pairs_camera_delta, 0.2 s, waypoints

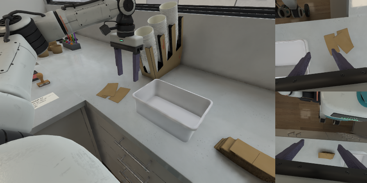R 240 68 0, 0 81 58, -71 -41 57, 128. L -43 -72 571, 0 82 58, -79 -35 50, 80. Base. Head 45 36. Camera 413, 0 -81 -58

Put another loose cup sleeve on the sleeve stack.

R: position x=+0 y=+0 z=+0 | L: position x=-45 y=-8 z=+38 rotation rx=+0.5 ry=-9.9 rz=-6.5 | base forward=+0 left=+0 turn_left=+0.0
